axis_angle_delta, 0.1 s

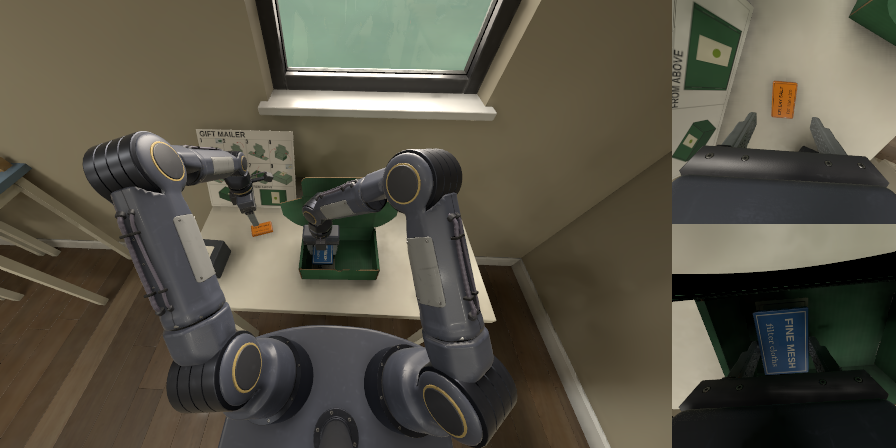R 434 74 52, 0 -1 -100, 5 -100 0, 68. L 538 328 105, 0 0 -100, -93 -36 0, 78. Base. Head 3 54. Camera 47 6 749, 58 3 -81, 6 -100 0

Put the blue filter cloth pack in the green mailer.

right position: 0.1 -0.2 -2.2; rotation: 0.76 -0.64 -0.02 0.5; gripper: 8.2
left position: 0.0 0.0 0.0
base: 0.0 0.0 0.0
head: -0.1 0.0
